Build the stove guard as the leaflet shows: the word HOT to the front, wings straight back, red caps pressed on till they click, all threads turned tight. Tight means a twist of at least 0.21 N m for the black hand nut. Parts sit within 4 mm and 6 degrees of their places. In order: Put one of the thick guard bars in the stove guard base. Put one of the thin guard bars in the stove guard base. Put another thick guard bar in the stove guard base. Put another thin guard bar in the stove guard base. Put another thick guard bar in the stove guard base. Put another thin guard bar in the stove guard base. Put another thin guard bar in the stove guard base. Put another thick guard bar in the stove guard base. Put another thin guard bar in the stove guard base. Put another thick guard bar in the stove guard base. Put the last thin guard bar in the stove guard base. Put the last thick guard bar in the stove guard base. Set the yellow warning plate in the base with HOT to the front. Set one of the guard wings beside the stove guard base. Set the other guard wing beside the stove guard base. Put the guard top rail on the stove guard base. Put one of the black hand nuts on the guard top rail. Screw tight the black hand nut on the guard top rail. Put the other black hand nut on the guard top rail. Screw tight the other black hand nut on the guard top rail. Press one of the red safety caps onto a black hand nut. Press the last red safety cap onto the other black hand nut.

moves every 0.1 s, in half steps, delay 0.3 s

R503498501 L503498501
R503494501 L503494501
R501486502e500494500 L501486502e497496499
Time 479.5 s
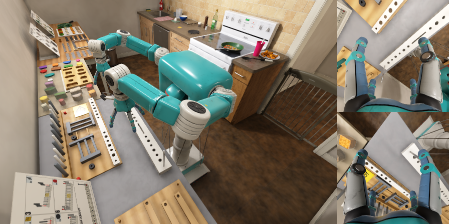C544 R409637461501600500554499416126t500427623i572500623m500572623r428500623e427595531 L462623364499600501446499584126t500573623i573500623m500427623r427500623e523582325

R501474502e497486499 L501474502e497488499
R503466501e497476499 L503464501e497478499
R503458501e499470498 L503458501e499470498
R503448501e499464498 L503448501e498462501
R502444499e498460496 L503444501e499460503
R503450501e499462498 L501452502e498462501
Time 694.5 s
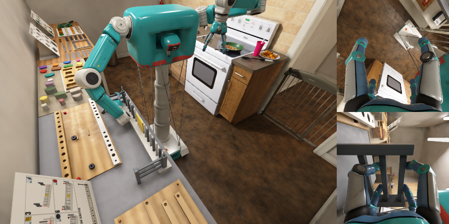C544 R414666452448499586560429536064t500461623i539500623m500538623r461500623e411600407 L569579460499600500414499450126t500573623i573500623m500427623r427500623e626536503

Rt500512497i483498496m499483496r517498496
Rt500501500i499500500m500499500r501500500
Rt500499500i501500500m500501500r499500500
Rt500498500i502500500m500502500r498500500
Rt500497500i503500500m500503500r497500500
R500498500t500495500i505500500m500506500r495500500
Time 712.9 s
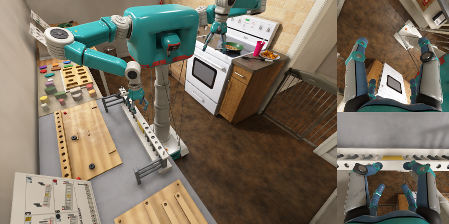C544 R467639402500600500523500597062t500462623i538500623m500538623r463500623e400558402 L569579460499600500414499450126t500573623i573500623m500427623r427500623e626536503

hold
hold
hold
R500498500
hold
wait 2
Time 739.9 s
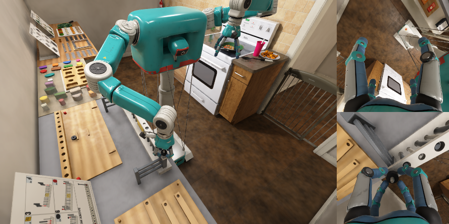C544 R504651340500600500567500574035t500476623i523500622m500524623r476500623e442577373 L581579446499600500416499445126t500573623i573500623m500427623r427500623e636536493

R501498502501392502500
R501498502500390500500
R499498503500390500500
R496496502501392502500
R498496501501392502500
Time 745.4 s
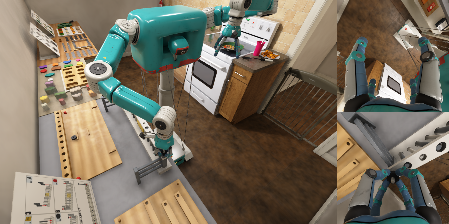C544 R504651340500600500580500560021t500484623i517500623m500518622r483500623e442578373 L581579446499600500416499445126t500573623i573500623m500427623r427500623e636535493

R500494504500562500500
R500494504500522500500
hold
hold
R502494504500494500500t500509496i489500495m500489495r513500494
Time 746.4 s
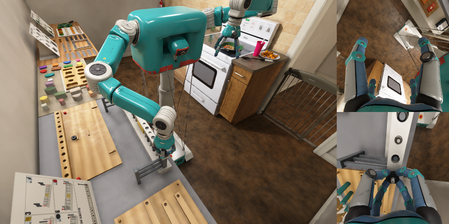C544 R504651340500600500600500494022t500483623i518500623m500519623r482500623e442578373 L581579446499600500416499445126t500573623i573500623m500427623r427500623e636536493

R499498503500390500500t500494499i506500500m500505500r495500499
R498498501500392500500t500495499r496500499
R498498501501390502500t500497500
R498496501501390502500r499500500
R498496501500390500500
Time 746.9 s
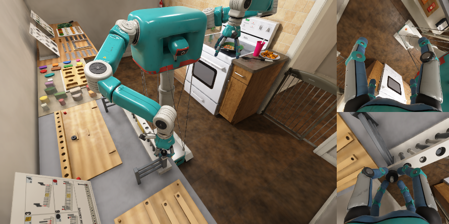C544 R504651341500600500566500575032t500477623i522500623m500523623r477500623e442577373 L581579446499600500416499445126t500573623i573500623m500427623r427500623e636536493

R498496501500390500500
R499498503501390502500
R499498503501392502500
R499498503503392501500
R498496501502390499500
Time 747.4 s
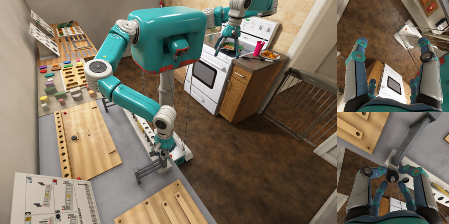C544 R504651340500600500459500591037t500474623i525500623m500525623r475500623e442576372 L581579446499600500416499445126t500573623i573500623m500427623r427500623e636536493

R498496501500390500500
R499496503501390502500
R501498502501390502500
R500498500502392499500
R498496501502390499500
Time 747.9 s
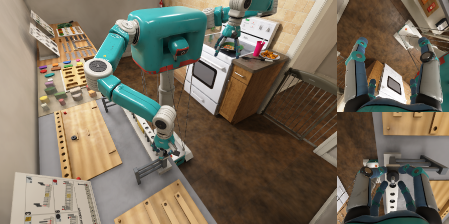C544 R504651340500600500401500512037t500474623i525500623m500525623r475500623e442575372 L581579446499600500416499445126t500573623i573500623m500427623r427500623e636536493

R498496501501390502500
R499498503501392502500
R501498502500392500500
R499496503502390499500
R498496501503390501500
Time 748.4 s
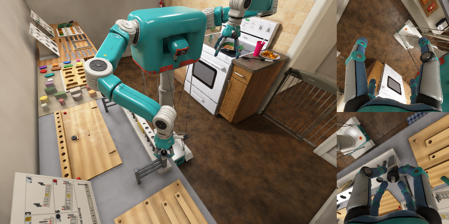C544 R504651340500600500440499420037t500474623i525500623m500525623r475500623e443574372 L581579446499600500416499445126t500573623i573500623m500427623r427500623e636536493

R498498501501390502500
R499498503500390500500
R499496503500390500500
R498496501501400502500
R498498501501436502500
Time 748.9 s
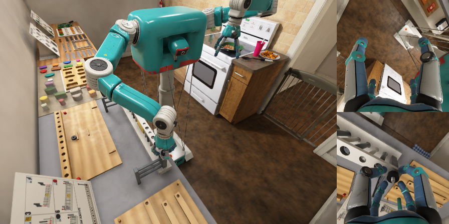C544 R504651340500600500538500408037t500474623i525500623m500525623r475500623e443574372 L581579446499600500416499445126t500573623i573500623m500427623r427500623e636536493

hold
hold
hold
R499496503500502500500t500508500i492500500m500493500r508500500
R501496502500506500500t500502499i497500499m500497499r503500499
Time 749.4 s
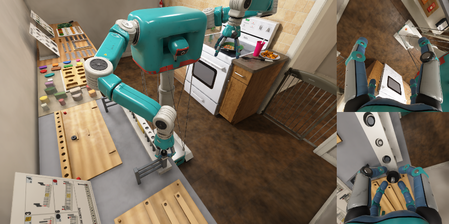C544 R504651340500600500583500445037t500474623i525500623m500525623r475500623e443573372 L581579446499600500416499445126t500573623i573500623m500427623r427500623e636536493

R501496502500510500500t500509497i487500495m500487495r513500495
R498496501499520498500t500504500i496500500m500496500r504500500
R498498501499554498500t500502502m500501502r497500502
R499498503498590501500t500499500i499500500m500498500r502500499
R499498503498606501500t500507495i487500493m500487493r514500493e502494499
R498498501499608498500t500512492i482500489m500480489r520500489
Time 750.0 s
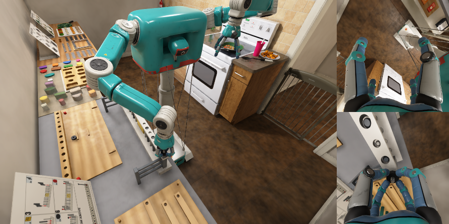C544 R504651340500600500580500440024t500481621i518500621m500519621r481500621e443573372 L581579446499600500416499445126t500573623i573500623m500427623r427500623e636536493

R498496501499608498500t500510495i484500491m500483491r518500491
R499494503497608499500
R499494503497608499500r516500492
R497494503499608498500t500510495i483500491m500483491r518500491
R497494503499610498500t500511494i481500489m500480489r520500489
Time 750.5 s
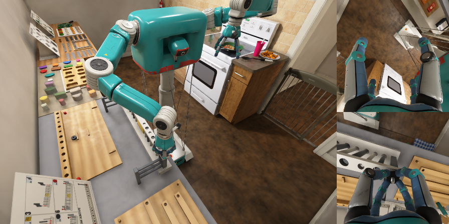C544 R504651340500600500505500400021t500483621i517500621m500518622r482500622e443573372 L581579446499600500416499445126t500573623i573500623m500427623r427500623e636536493

R497494503499610498500t500513493i478500487m500477487r523500487
R497494503498608501500t500514492i477500486m500476486r523500486
R497494503498608501500m500477486
R497494503499610498500
R498494505499608498500
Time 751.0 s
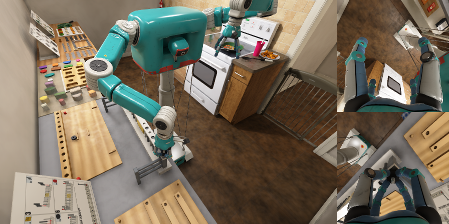C544 R504651340500600500412500453021t500483621i517500621m500518621r482500621e443574372 L581579446499600500416499445126t500573623i573500623m500427623r427500623e636536493

R498494505497608499500
R500494504498608501500
R500494504500608500500
R500494504499610498500
R500494504497608499500
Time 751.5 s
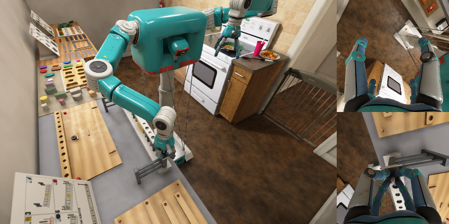C544 R504651340500600500414500551021t500483621i517500621m500517621r483500621e442575372 L581579446499600500416499445126t500573623i573500623m500427623r427500623e636536493

R500494504497608499500
R500494504499610498500
R500492504499608498500
R500492504500608500500e502494499
R500494504498610501500e503498501
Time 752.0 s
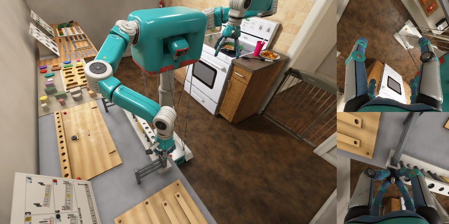C544 R504651340500600500499500600021t500483621i517500621m500517621r483500621e442577373 L581579446499600500416499445126t500573623i573500623m500427623r427500623e636536493

R500494504497610499500
R500492504499608498500
R500492504499608498500
R501492502500600500500
R499492503500562500500m501478487
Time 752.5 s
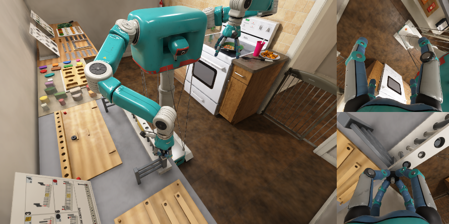C544 R504651340500600499586500552021t500483621i516500621m500517621r482500621e442578373 L581579446499600500416499445126t500573623i573500623m500427623r427500623e636535493

Rm501478487
R499492503500504500500m501477487
Rm501477487
Rm501477487
Rm501477487
